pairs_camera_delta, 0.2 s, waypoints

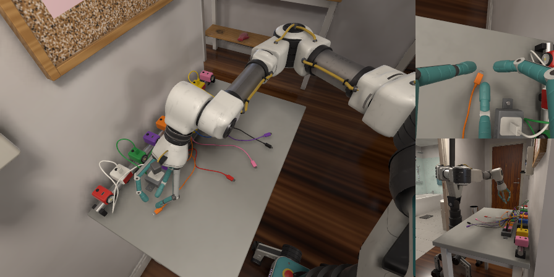R -143 161 609, -36 80 48, -64 -59 50, 26, tips 0 -20 199, 17 10 199, -17 10 200. Base. Camera 681, -4 -62 -79

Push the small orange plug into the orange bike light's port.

position x=+3 y=-4 z=+5 rotation rx=+1.3 ry=-0.8 rz=-1.4 grip=+1 index index_x=+0 index_y=+0 index_z=+0 middle middle_x=+0 middle_y=+0 middle_z=+0 | base forward=+0 left=+0 turn_left=+0.0
